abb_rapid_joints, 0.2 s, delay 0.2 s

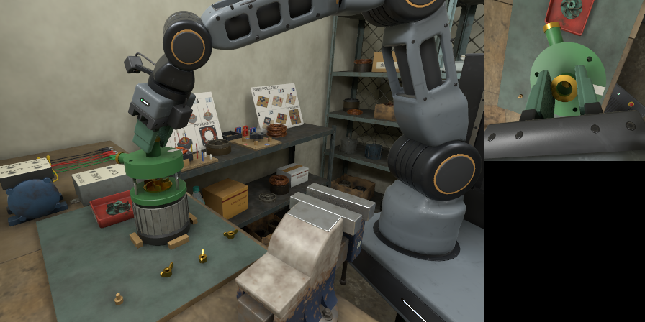R joints 11 15 93 -20 47 -138, 568 -144 1129, 39 -33 -86, -67 -74 -2, 29. Torso joints 499. Base. Camera 546 368 1259, -26 -90 -34, -96 29 -2
MoveAbsJ [10.5,14.7,92.9,-20.2,47.2,-137.9], vmax, fine, tool0;
g_MoveTo 28.5;
Set_torso [498.9];
Set_base [0.0,0.0,0.0];

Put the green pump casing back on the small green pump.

MoveAbsJ [10.5,15.1,94.0,-20.7,45.7,-137.2], vmax, fine, tool0;
g_MoveTo 1.4;
Set_base [0.1,0.0,0.0];
